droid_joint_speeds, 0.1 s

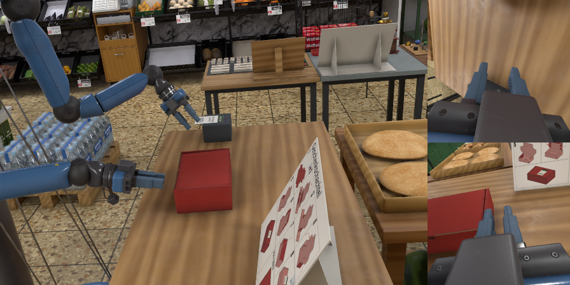R joints -26 -25 107 -80 -29 85, 468 -144 935, 98 -6 -21, -6 -100 0, 18. L joints 21 4 103 26 -80 -120, 557 296 928, 56 -25 -79, -80 10 -59, 36. Torso joints 743. Base. Camera 633 -1279 1538, 0 91 -41, 99 -4 -10

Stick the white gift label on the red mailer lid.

[0.01, 0.00, 0.00, 0.00, 0.01, 0.00, 0.81, 0.63, -0.09, -0.17, 0.40, 0.48, -0.74, 0.62, 0.000, 0.000, 0.000, 0.00]
